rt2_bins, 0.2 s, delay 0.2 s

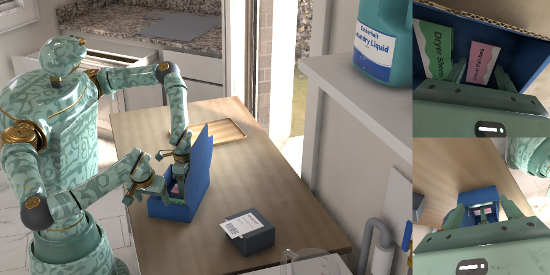R 495 -186 130, 0 41 -91, -100 0 0, 80. L 520 44 23, 1 -1 -100, 0 100 -1, 65. Base. Camera 1029 -1331 1057, -26 83 -49, 96 28 -3

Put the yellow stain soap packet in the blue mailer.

0 128 128 128 128 128 128 69 126 149 157 128 128 134 105 128 128 128
